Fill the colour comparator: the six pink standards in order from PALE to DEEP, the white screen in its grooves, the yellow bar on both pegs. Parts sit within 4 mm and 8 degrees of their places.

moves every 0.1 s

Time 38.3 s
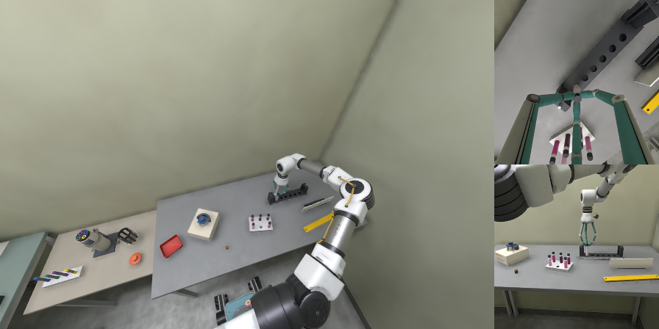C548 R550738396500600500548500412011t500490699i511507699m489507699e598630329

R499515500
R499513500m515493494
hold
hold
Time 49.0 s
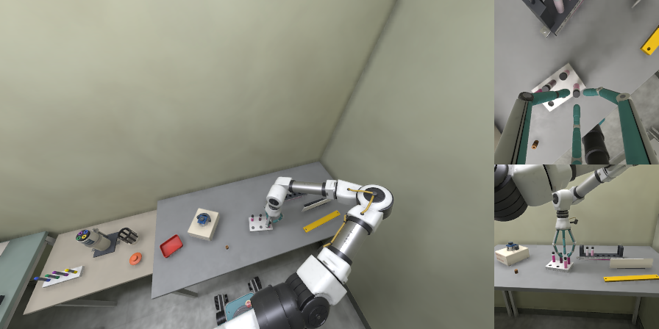C548 R532737349500600500548500412031t500478699i519511699m481511699e607627320

R500506499t500504500i496498500m504498500
R500513499
R500516499t500504500i496498500m504497500
R499513500t500504500i496497500m504497500
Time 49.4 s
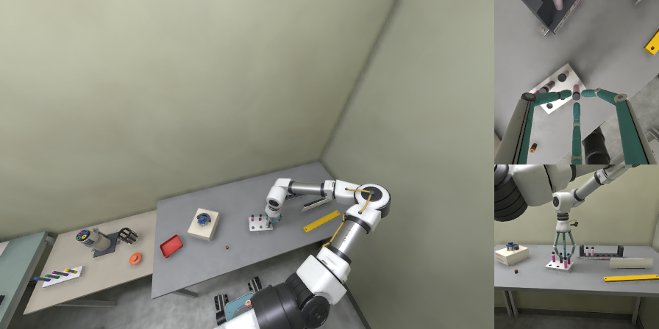C548 R533741349500600500548500412022t500482699i515509699m485509699e606627321

R499508499t500504500i496497500
Rt500504500i496497500m504498500
Rt500504500i496498500m504498500
R499498498t500499500i500501500m500500501
R499493499t500505498i492496497m507496497
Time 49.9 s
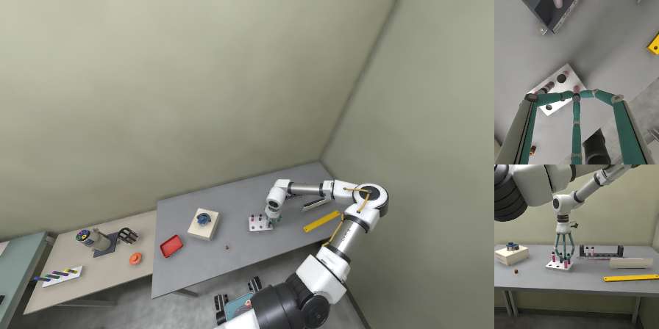C548 R533743350500600500548500412014t500486699i512507700m488507700e605628322

R499486499t500511495i485491493m515491493
R499473499t500516494i479488491m521488490
R500461500m519489491
R504448505
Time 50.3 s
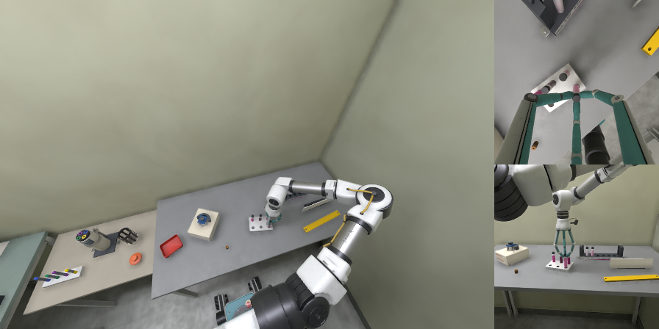C548 R533736350500600500548500412011t500487698i510506699m490506699e607626319

R509440513
R518444526e518502480
R526454539
R533471550
